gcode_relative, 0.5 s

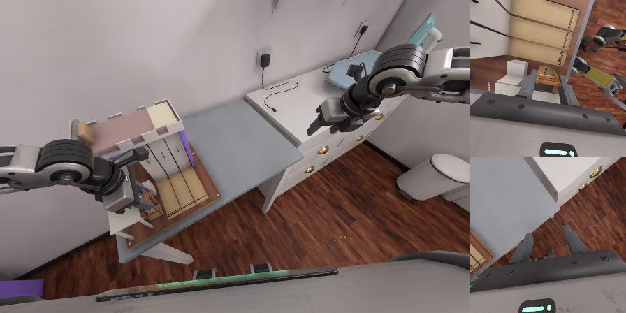R 425 -291 220, 34 0 -94, 1 -100 0, 60. L 306 225 116, 8 -17 -98, -90 -44 0, 41. Base. Head -5 53. Camera 114 -7 538, 60 -5 -80, -9 -100 0

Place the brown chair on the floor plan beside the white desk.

T2 G91 G1 X0.0 Y0.2 Z-8.0 A0.0 B0.0 C0.0 S30.7
